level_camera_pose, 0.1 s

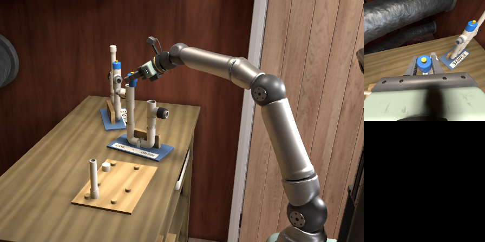R -170 480 1470, -81 51 30, 34 -1 94, 34. Base. Camera 783, 2 40 92, 100 -4 0
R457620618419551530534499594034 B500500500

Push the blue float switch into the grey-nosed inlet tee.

R455619625419550529533499594024
